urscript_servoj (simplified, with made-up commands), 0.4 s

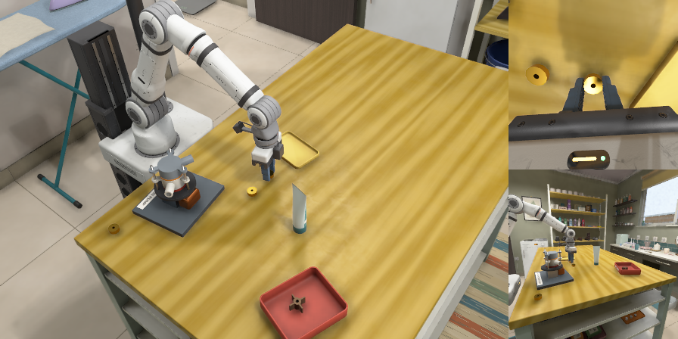R joints -2 21 102 0 57 -14, 571 18 21, 0 0 -100, -27 96 0, 26. Torso joints 459. Camera 1236 -738 1025, -49 52 -70, 77 63 -7
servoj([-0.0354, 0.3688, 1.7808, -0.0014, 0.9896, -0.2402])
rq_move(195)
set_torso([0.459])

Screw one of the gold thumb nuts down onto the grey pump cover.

servoj([-0.0016, 0.2701, 1.7043, -0.0042, 1.1584, -0.6723])
rq_move(255)
